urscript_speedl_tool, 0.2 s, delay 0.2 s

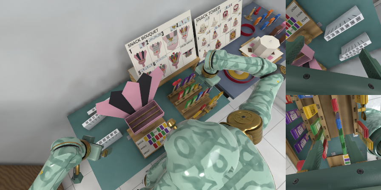R 262 703 381, 0 100 -1, 56 -1 -83, 44. L -226 641 75, 5 98 20, -97 0 25, 110. Base. Camera 905, -5 90 43, 100 5 0

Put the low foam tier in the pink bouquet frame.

speedl(in_tool([0.000, 0.000, 0.000, 0.00, 0.00, 0.00]), a=5) # right
rq_move(153) # right
speedl(in_tool([-0.063, 0.078, 0.096, 0.06, 0.00, 0.30]), a=5) # left
rq_move(93) # left
set_base([0.000, 0.000, 0.00])
